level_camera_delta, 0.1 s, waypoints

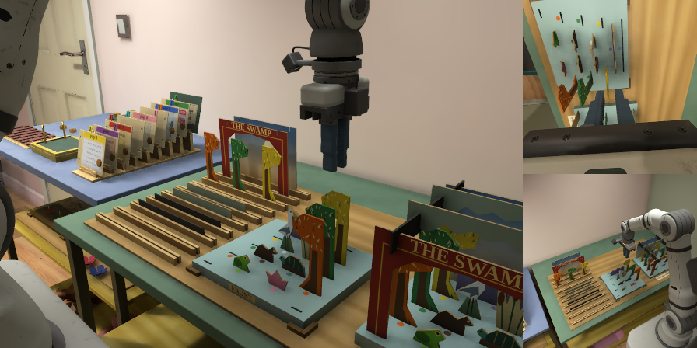R 110 217 652, 3 100 -1, 68 -1 73, 16. Base. Camera 411, 0 34 94, 100 1 0

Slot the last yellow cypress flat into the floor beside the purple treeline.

R472500552500501500503
